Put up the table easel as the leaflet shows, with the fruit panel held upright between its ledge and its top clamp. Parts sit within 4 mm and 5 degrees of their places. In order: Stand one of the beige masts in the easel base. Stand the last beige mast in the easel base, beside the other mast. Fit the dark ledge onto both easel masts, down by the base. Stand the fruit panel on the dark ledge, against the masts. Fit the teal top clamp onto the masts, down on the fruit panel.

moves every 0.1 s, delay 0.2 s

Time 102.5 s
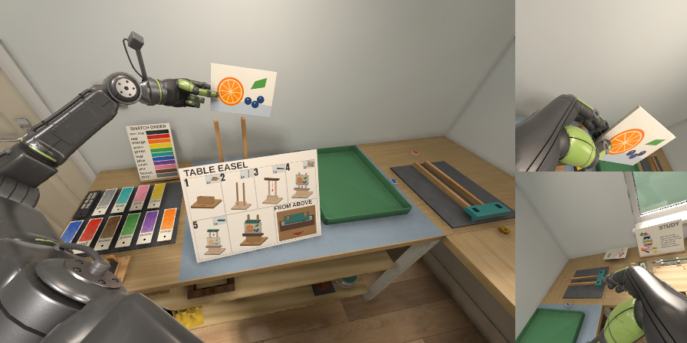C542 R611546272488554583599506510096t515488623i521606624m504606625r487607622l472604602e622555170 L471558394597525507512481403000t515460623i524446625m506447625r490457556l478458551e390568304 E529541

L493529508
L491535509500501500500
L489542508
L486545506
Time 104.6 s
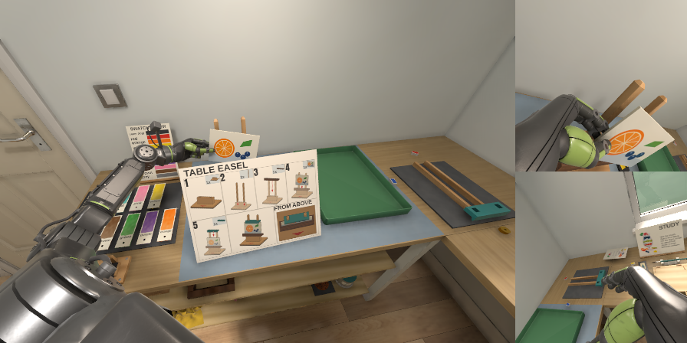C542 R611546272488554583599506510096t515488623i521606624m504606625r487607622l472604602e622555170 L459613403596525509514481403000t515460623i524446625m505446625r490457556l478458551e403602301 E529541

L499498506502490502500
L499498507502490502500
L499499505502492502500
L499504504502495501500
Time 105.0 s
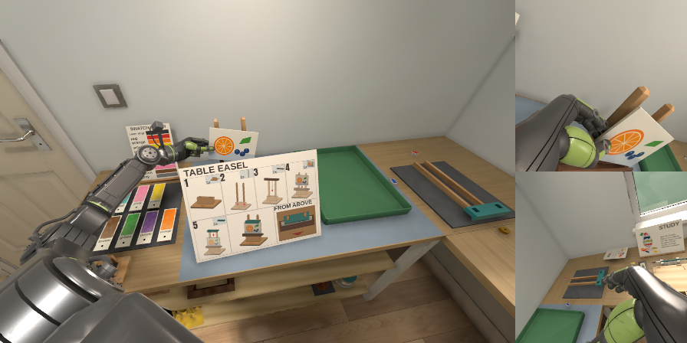C542 R611546272488554583599506510096t515488623i521606624m504606625r487607622l472604602e622555170 L458613407593528522527485405000t515460623i524446625m505446625r490457556l478458551e400599300 E529541

L499509503501497500500
L500512501t502482492m500506497
L500512499501499500500
L500513498500499500500
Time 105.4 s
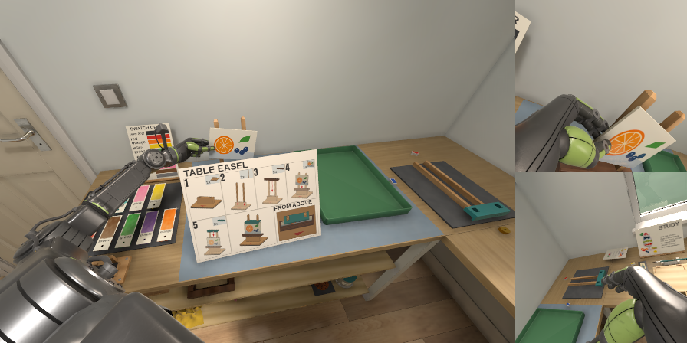C542 R611546272488554583599506510096t515488623i521606624m504606625r487607622l472604602e622555170 L458617409592529527532486406000t515460623i524446625m505446625r490457556l478458551e401601300 E529541

L500514497
L501514496499500500500
L501514496
L500508498499500500500
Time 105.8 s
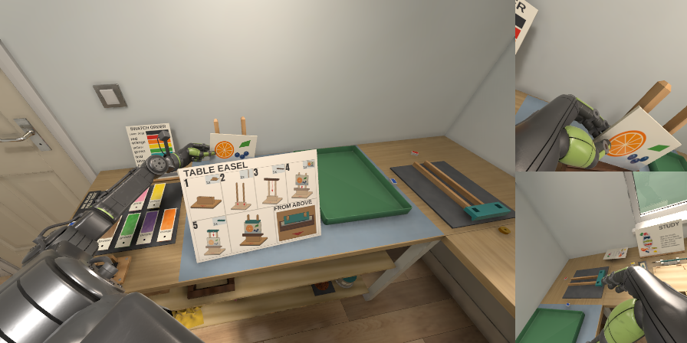C542 R611546272488554583599506510096t515488623i521606624m504606625r487607622l472604602e622555170 L458622408592529528533486407000t515460623i524446625m506446625r490457556l478458551e403604298 E529541

L500503499i497509496m500508497
hold
hold
L500499499499501499500
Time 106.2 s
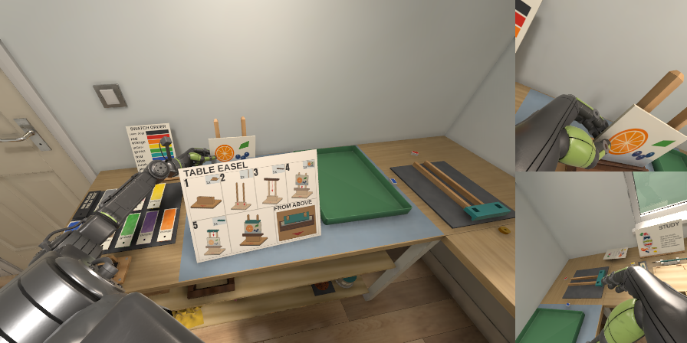C542 R611546272488554583599506510096t515488623i521606624m504606625r487607622l472604602e622555170 L458626407592529528533485407000t515460623i523446625m506445625r490457556l478458551e404606298 E529541

L500500499498501498500
L500500500497500498500
L500500500497500498500t503483493m499509495
L500500499498501498500
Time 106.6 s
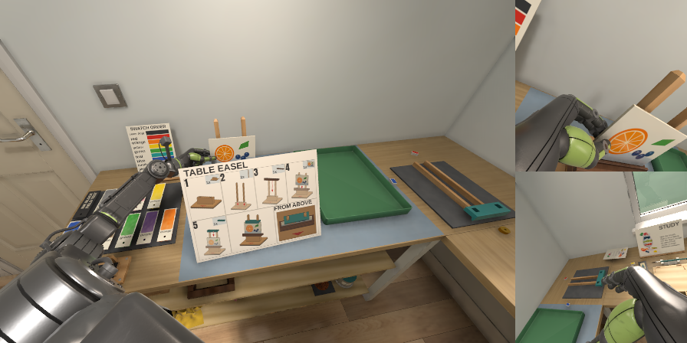C542 R611546272488554583599506510096t515488623i521606624m504606625r487607622l472604602e622555170 L458626407592528526532482407000t514460623i523446625m507446626r490457556l478458551e404606298 E529541

L500500499498501498500
L500500500497501498500
L500501500497501498500
L500500499497500499500
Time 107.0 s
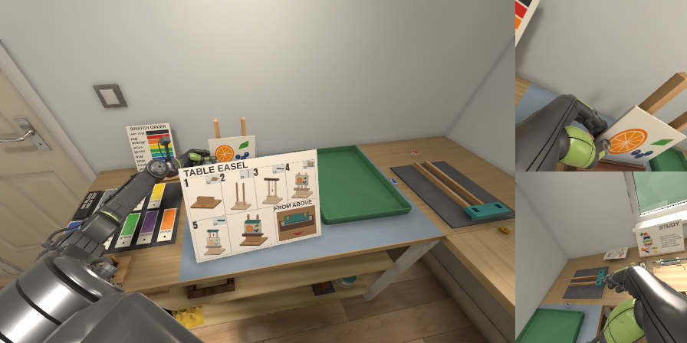C542 R611546272488554583599506510096t515488623i521606624m504606625r487607622l472604602e622555170 L458626408594526524530477407000t514460623i523446625m506446625r490457556l478458551e405606299 E529541

L500500499497500499500
L500500499497501499500
L500500500497502499500
L500499500498502500500
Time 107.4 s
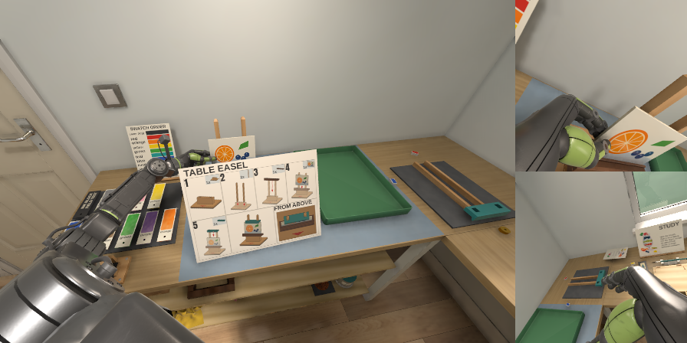C542 R611546272488554583599506510096t515488623i521606624m504606625r487607622l472604602e622555170 L458627407594525523529473408000t514460623i523447625m506445625r490457556l478458551e405605300 E529541

L500499499498502500500
hold
hold
Lt502487495i499506498m499508497
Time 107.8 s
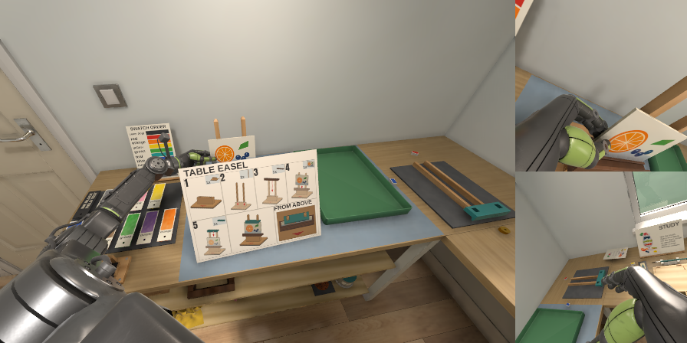C542 R611546272488554583599506510096t515488623i521606624m504606625r487607622l472604602e622555170 L458627407595525519527470408000t514460623i523447625m506445625r490457556l478458551e405605301 E529541

L500500499t501496499i500502500m500503499
Lt500501500i500499500m500499500
Lt500503500i500497500m500497500
Lt500505500i500495500m500495500
Lt500518500i500484500m500482499r500502503l500502504
Lt500524500i500479500m500478499r500501503l500501503
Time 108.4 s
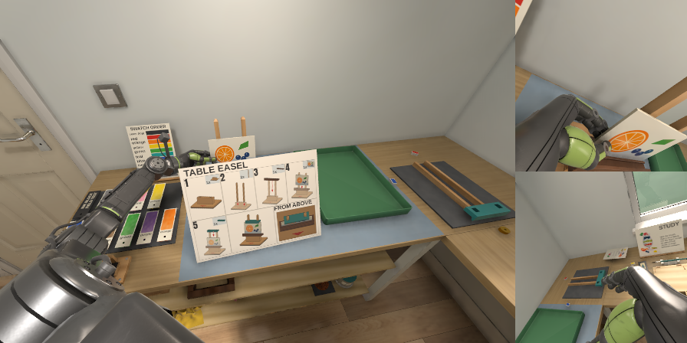C542 R611546272488554583599506510096t515488623i521606624m504606625r487607622l472604602e622555170 L458627407595525519527470409008t514464624i523443625m506441626r490457556l478458551e405605301 E529541

Lt500520500i500480500m500481499r500502507l501502506
Lt501511500m500490500r500500504l501501502
Li501494500r500501503l501502503
Lr500500502l501501503
